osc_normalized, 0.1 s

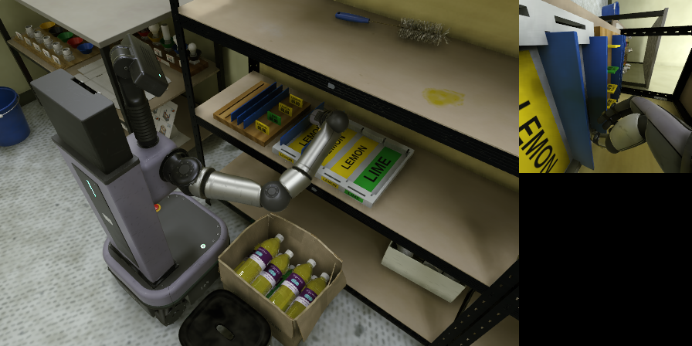R 533 -344 675, 66 3 -75, 0 100 3, 15, tips 13 26 104, 18 53 105, 3 53 105, -11 54 102. Base. Camera -378 -817 1521, 52 43 -74, 64 -77 0

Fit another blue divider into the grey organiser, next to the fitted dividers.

[-0.009, 0.138, 0.009, 0.000, 0.000, 0.000, 0.64, 0.000, 0.000, 0.000, 0.000, 0.000, 0.000, 0.000, 0.000, 0.000, 0.000, 0.000, 0.000, 0.000, 0.000, 0.000]
